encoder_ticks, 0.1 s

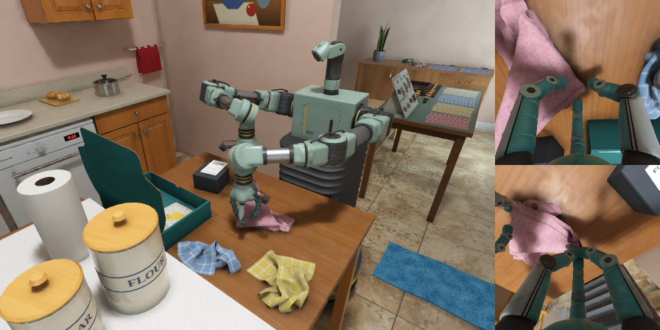R joints 108 32 -97 107 -108 106 21, 460 -122 135, 0 1 -100, -94 -34 0, 0, tips 0 -6 148, 8 5 148, -7 6 148. L joints 93 -2 -94 50 -119 108 44, 604 -27 55, 0 0 -100, 89 45 0, 37, tips 0 26 146, 23 -13 147, -23 -13 146. Torso joints 253. Base. Camera 1215 463 710, -69 -53 -50, -61 80 -1
3279,2407,941,3268,817,3252,2290,0,0,-6,148,8,5,148,-7,6,148,3110,2025,977,2617,690,3276,2552,37,0,26,146,23,-13,147,-23,-13,146,253,0,0,2048

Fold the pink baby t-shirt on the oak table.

3279,2407,941,3268,817,3253,2290,49,0,27,123,-30,-18,110,30,-18,111,3098,2019,978,2612,682,3267,2586,36,0,26,146,23,-13,147,-23,-13,146,253,0,0,2048
